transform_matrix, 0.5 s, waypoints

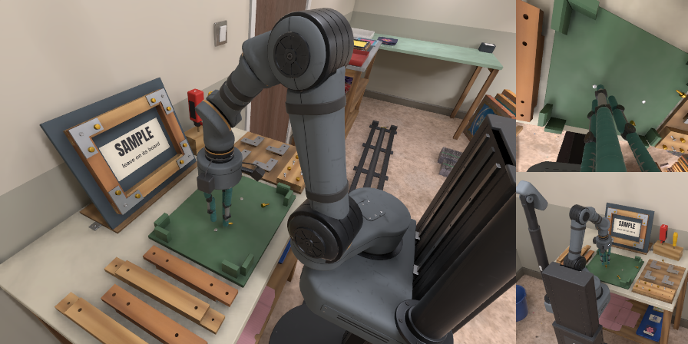R 404 76 38, 0 0 -100, 90 -44 0, 26. Base. Camera 124 487 582, 32 -72 -62, -89 -46 7
matrix: 0.442 0.897 0.000 0.404 0.897 -0.442 -0.001 0.076 0.000 0.001 -1.000 0.038; gripper: 0.026
base: 0.000 0.000 0.000

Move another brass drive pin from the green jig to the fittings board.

matrix: 0.433 0.901 -0.001 0.405 0.901 -0.433 0.007 0.075 0.006 -0.004 -1.000 0.014
